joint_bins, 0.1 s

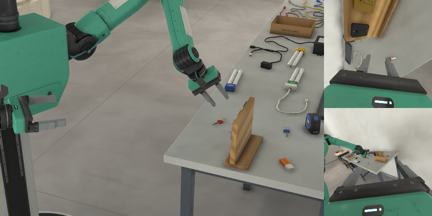R joints 26 17 0 138 -99 77 -4, 459 -98 1153, 35 93 -7, 93 -35 -13, 110. L joints -16 120 -5 123 -119 61 7, 496 553 981, 36 49 -80, -63 -51 -59, 45. Torso joints 603. Base. Camera 1593 -781 1825, -64 62 -46, 69 72 1

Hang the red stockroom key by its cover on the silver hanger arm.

128 128 128 128 128 128 128 255 126 123 132 127 129 135 147 123 128 128 128 128
